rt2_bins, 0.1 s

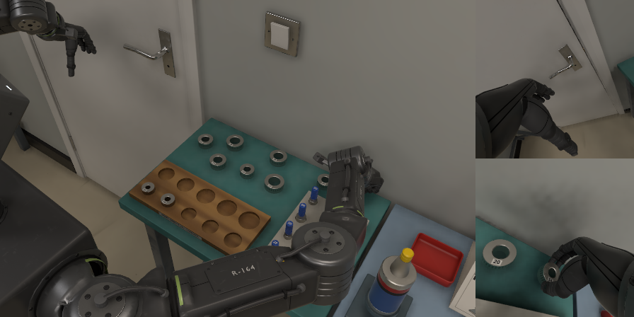R 700 -300 26, 0 0 -100, 98 -21 0, 30, tips 13 16 104, 20 58 105, 5 59 106, -8 34 52, -17 33 48. L 461 350 266, -1 0 -100, -92 -40 1, 81, tips 13 10 103, 18 -89 104, 3 -90 105, -11 -90 102, -24 -88 86. Base. Camera -6 -483 846, 55 43 -72, 61 -79 0

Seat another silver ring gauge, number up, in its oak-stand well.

0 122 134 143 128 130 130 208 128 128 128 128 128 128 128 128 128 128 128 128 128 128 128 128 128 128 128 128 128 0 128 128 128 128 128 128 128 128 128 128 128 128 128 128 128 128 128 128
